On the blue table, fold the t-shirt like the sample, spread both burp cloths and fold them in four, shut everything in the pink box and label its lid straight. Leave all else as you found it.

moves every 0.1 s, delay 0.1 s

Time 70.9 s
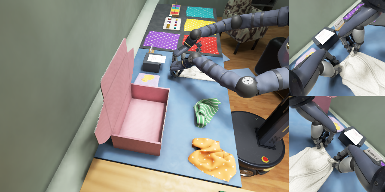C547 R557693501503598483402499479000t517539625i525552626m505553625r488547622l472549610e651640548 L552693479509598515584500445004t516464625i522448626m504442626r487453622l472451609e609636389

Ri496475488 L500505499t504461480i498519490m500510495
L500505499t505460478i498523489m500511495
hold
Rt505539478
Li498526488m501511495
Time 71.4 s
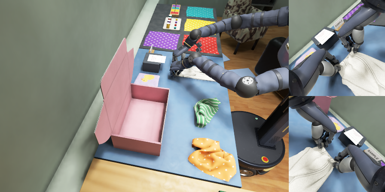C547 R557693500503598483402499479000t515540624i521553626m505552625r488547622l472549610e651640548 L552693479510598515583500445000t515457624i521444627m503442625r487451622l472450609e609636389

Lt505463479r500501500
Lm501511495
hold
R501502502 L500501498
R502494503 L501494497
R503486503 L502486497l500501500
R504481503500499499500i497474487m500488494 L503481497
R506480502 L505480497
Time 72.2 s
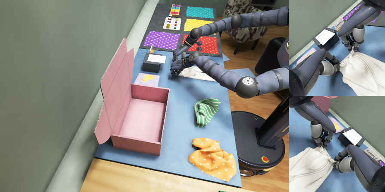C547 R557690501504598483402500479000t515541624i521553626m505552625r488547622l472549610e652639550 L553690478510598515583500445000t514455623i521445627m504444625r487452622l472450609e608635387

R507481501 L506481497499500500500
R508483500 L507483497
R510483500 L509484497
R512483499 L511484497
R513484498 L513484497
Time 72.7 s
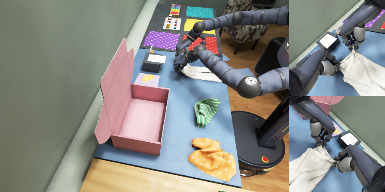C547 R562681501504598483402500478000t515542624i522554627m504552625r488547622l472549610e653635554 L557680477510598514583500445000t514455623i521445627m503445625r487452622l472451609e608632384

R512487498 L512487497
hold
R502498501 L501498499
hold
hold
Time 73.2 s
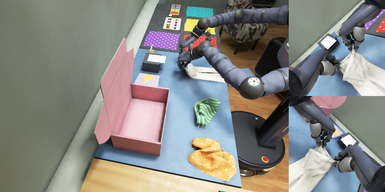C547 R566675500504598483402500478000t515542624i522554627m504552625r488547622l472549610e655634557 L561675476510599514583500445000t514455623i521445627m503445625r487452622l472451609e608630381

hold
hold
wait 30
R509489499 L508489497e499492494
R517479498 L517479495
R522475498 L523476494
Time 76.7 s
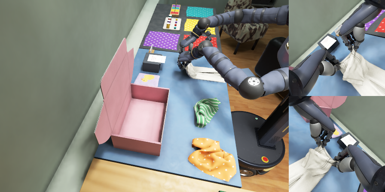C547 R567674500505598483402501478000t515543624i522553627m504552625r488547622l472549610e656633558 L562674476510598514583499445000t514455623i521445627m503445625r487452622l472451609e607629380

R524478497e510489514 L524479494
R525483497501500500500 L524484494500499500500
R527488497 L526489493
R529491496500500500500 L528491493500500500500
R531492495 L530492493
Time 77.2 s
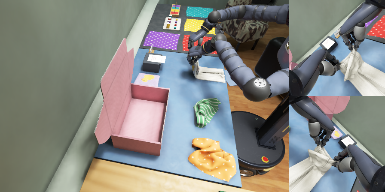C547 R580664498504599484402500478000t515543624i522554627m504552625r488547622l472549610e661629565 L576664473509598515584500446000t514455623i521445627m503445625r487452622l472451609e608625374

R531494495 L531495494e502496491
R531497495 L531498494
R531502495 L530503493
R531507495 L530508493
R530511495 L529512494
